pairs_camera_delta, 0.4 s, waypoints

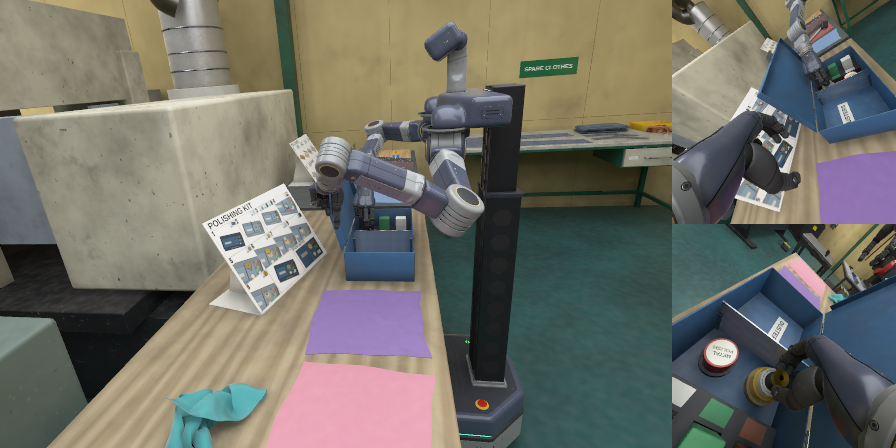R 126 -1 1426, 7 93 35, -13 36 -93, 22, tips 15 28 124, 24 64 126, 6 64 125, -10 43 56, -22 42 51. L -6 -18 1007, 4 86 51, 20 49 -85, 55, tips 15 -12 124, 24 -82 125, 6 -82 125, -10 -40 66, -21 -40 60. Base. Camera 603, -8 -93 -35

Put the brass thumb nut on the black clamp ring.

R: position x=+0 y=+3 z=+1 grip=-15 thumb thumb_x=+1 thumb_y=+14 thumb_z=-4 index index_x=-2 index_y=-8 index_z=-2 middle middle_x=+0 middle_y=-6 middle_z=-2 ring ring_x=+0 ring_y=+0 ring_z=+0 little little_x=+0 little_y=+0 little_z=+1 | L: position x=+0 y=+0 z=+0 rotation rx=+0.0 ry=+0.0 rz=-0.1 grip=+1 thumb thumb_x=+0 thumb_y=+1 thumb_z=+0 index index_x=+0 index_y=+0 index_z=+0 middle middle_x=+0 middle_y=+1 middle_z=+0 ring ring_x=+0 ring_y=+0 ring_z=+0 little little_x=+0 little_y=+0 little_z=+0 | base forward=+0 left=+0 turn_left=+0.0
